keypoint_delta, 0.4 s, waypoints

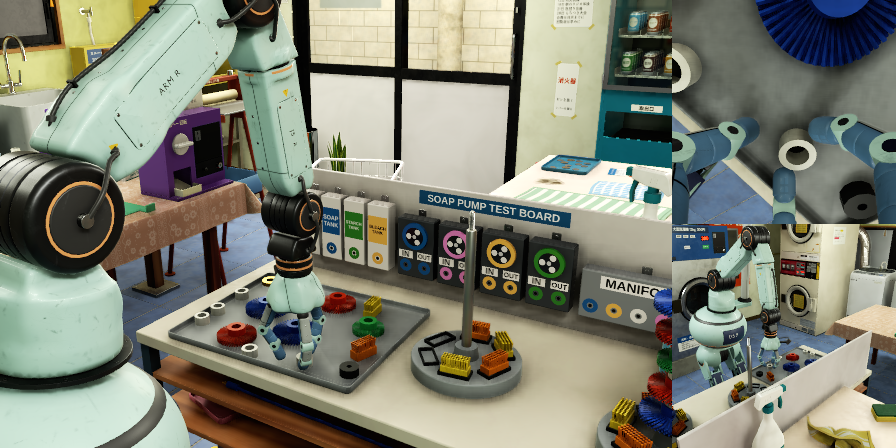R -77 584 1030, 0 100 0, 98 0 -17, 41, tips 0 -29 147, 25 14 146, -25 14 147. Base. Camera 1359, -1 33 95, 100 2 0

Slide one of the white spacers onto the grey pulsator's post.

R500501500509501499491501502t500505500i496498500m504497500 B500500500
